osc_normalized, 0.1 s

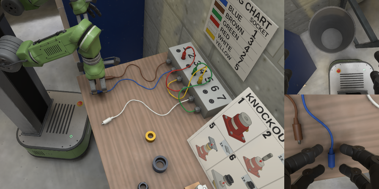R 441 -205 48, 3 0 -100, 28 -96 1, 24, tips 19 -20 146, 18 20 146, -18 20 147, -18 -20 146. L 327 188 8, 34 -1 -94, -6 -100 -1, 126, tips 18 74 147, 18 -74 147, -18 -74 147, -18 74 147. Camera 633 -720 777, -3 56 -83, 100 8 2

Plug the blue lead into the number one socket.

[-0.002, 0.001, -0.065, 0.000, 0.000, 0.000, 0.61, 0.000, 0.000, 0.000, 0.000, 0.000, 0.000, 0.000, 0.000, 0.000, 0.000, 0.000, 0.000, 0.000, 0.000, 0.000, 0.000, 0.000, 0.000, -1.00, 0.000, 0.000, 0.000, 0.000, 0.000, 0.000, 0.000, 0.000, 0.000, 0.000, 0.000, 0.000]
